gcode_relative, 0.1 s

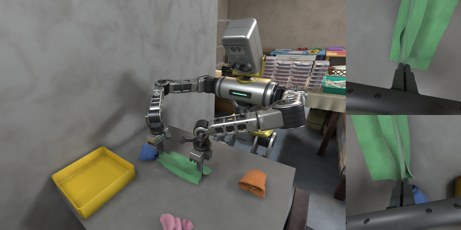R 506 -224 73, -1 3 -100, 99 11 -1, 2. L 479 2 73, 0 -6 -100, -99 -11 0, 2. Base. Camera 943 330 637, -63 -63 -45, -68 73 -8

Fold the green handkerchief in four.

T1 G91 G1 X0.7 Y1.6 Z10.3 A0.0 B0.0 C-0.4 S5.0
T2 G91 G1 X1.5 Y1.3 Z10.4 A-0.3 B0.1 C-0.1 S5.0
